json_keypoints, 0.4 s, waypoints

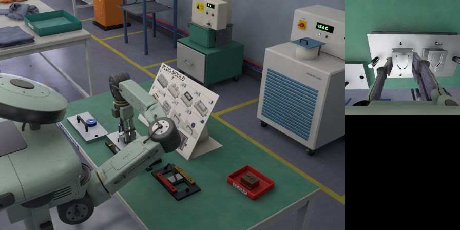R 584 321 79, 4 -4 -100, 1 -100 4, 44. Base. Camera -31 -950 984, 48 72 -50, 83 -56 0
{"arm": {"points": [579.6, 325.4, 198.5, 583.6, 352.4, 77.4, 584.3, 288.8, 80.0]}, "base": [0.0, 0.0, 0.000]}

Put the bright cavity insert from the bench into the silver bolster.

{"arm": {"points": [580.1, 324.6, 197.2, 582.1, 347.1, 76.8, 582.3, 297.3, 77.7]}, "base": [0.1, 0.0, 0.000]}
